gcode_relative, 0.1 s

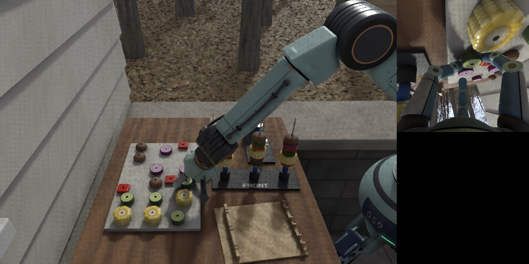R 495 -309 33, 6 -53 -85, 69 -59 42, 44, tips 0 -8 147, 39 23 147, -33 19 147. Base. Camera 724 314 656, -31 -76 -57, -92 38 -1

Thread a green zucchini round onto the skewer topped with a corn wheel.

G91 G1 X0.0 Y0.0 Z0.0 A0.0 B0.0 C0.0 S28.9
